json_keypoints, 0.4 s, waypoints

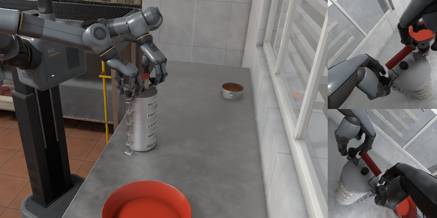R 571 -111 269, -1 0 -100, 95 31 -1, 32, tips 16 22 123, 26 71 125, 6 70 124, -13 40 62. L 577 37 270, 0 0 -100, -99 15 0, 33, tips 17 -22 124, 26 -72 125, 6 -71 124, -13 -40 63. Base. Camera 1217 -935 764, -45 75 -47, 85 53 3
{"right": {"points": [571.6, -110.2, 389.4, 545.9, -118.6, 269.5, 595.8, -102.6, 269.2], "thumb": [16.3, 21.7, 123.3], "index": [25.7, 71.2, 125.3], "middle": [5.6, 70.2, 124.3], "ring": [-13.2, 40.3, 62.3]}, "left": {"points": [577.1, 36.6, 389.9, 550.7, 40.5, 270.0, 602.7, 32.8, 269.8], "thumb": [17.2, -22.2, 123.9], "index": [25.8, -72.0, 125.1], "middle": [5.6, -70.6, 124.4], "ring": [-13.2, -40.3, 62.6]}, "base": [0.0, 0.0, 0.000]}

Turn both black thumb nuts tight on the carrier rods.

{"right": {"points": [572.0, -110.9, 389.9, 552.2, -127.6, 269.9, 591.7, -93.7, 269.9], "thumb": [16.3, 22.6, 123.6], "index": [25.5, 71.4, 124.3], "middle": [5.6, 70.6, 124.3], "ring": [-13.3, 39.9, 65.8]}, "left": {"points": [579.3, 36.6, 390.1, 557.1, 22.5, 270.1, 600.7, 51.5, 270.1], "thumb": [17.3, -22.3, 123.9], "index": [25.6, -71.4, 125.0], "middle": [5.6, -71.0, 124.3], "ring": [-13.2, -40.3, 66.0]}}
